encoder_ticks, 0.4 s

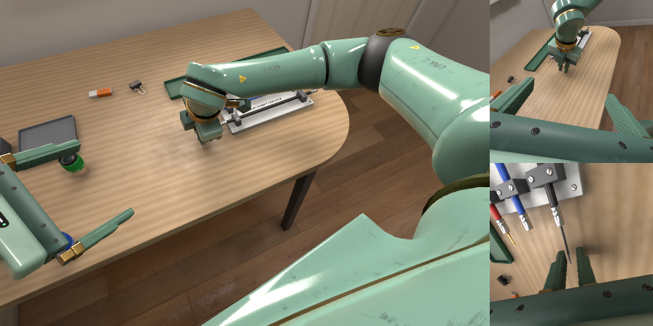R joints 77 38 -86 103 -156 88 140, 549 -159 824, 38 3 -93, -92 12 -37, 16. L joints 40 46 -40 143 -141 65 -39, 399 47 997, 38 -80 -46, -88 -17 -43, 110. Torso joints 278. Camera 150 -38 1300, 46 -29 -84, -54 -84 0
2928,2483,1066,3219,278,3048,3639,16,2502,2575,1597,3672,443,2790,1606,110,278

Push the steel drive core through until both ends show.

2933,2466,1062,3211,274,3055,3646,16,2502,2575,1598,3672,445,2789,1606,110,278
